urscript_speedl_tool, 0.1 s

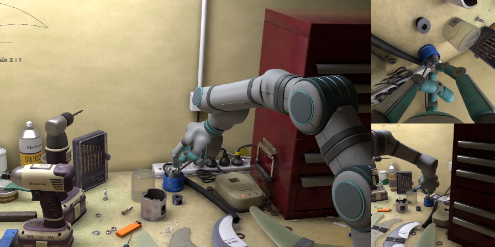R 18 618 1360, -44 79 43, -70 -60 39, 26, tips 0 34 120, 16 8 182, -16 6 181. Camera 1618, 1 34 94, 100 -4 0

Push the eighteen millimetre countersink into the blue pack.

speedl(in_tool([0.009, -0.022, 0.034, -0.06, 0.14, 0.17]), a=5)
rq_move(239)
set_thumb([0.000, 0.000, 0.000])
set_index([0.000, 0.000, 0.000])
set_middle([0.000, 0.000, 0.000])
